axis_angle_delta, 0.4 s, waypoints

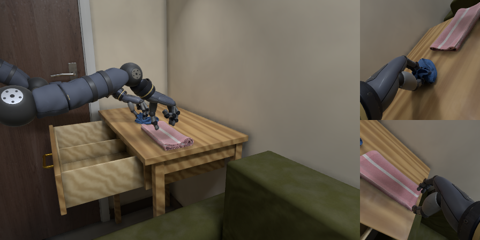R 763 -195 892, 10 2 -99, 98 15 10, 46, tips 15 16 124, 24 77 125, 6 78 125, -10 40 66, -21 39 60. L 781 171 821, 28 -16 -95, -82 47 -32, 6, tips 16 -39 124, 25 -59 126, 6 -60 125, -10 -43 56, -22 -42 51. Base. Camera 469 -963 1144, 40 87 -28, 91 -42 0

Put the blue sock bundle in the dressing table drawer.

right position: 0.0 0.1 -0.2; rotation: -0.05 1.00 0.03 0.1; gripper: 4.6; thumb: 0.0 0.0 0.0; index: 0.0 -0.1 -0.1; middle: 0.0 0.0 0.0; ring: 0.0 0.0 0.0; little: 0.0 0.0 0.0
left position: 0.9 -0.4 4.0; rotation: 0.39 0.70 -0.60 0.9; gripper: 0.0; thumb: 0.3 -2.8 -1.4; index: -0.4 1.8 -0.7; middle: -0.1 1.5 -0.7; ring: 0.0 0.0 0.0; little: 0.0 0.0 0.0
base: 0.0 0.0 0.0
